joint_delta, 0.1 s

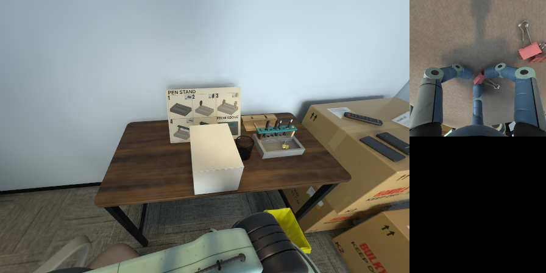R joints -49 68 83 -24 23 133, 291 422 469, 0 0 -100, 46 -89 0, 25, tips 0 -18 132, 19 11 132, -19 11 132. Torso joints 128. Base. Head -58 42. Camera 32 139 1384, 40 -63 -67, -85 -53 0

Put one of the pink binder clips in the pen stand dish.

R500503498499500500499t500502500i501501501m499500501 B500500500
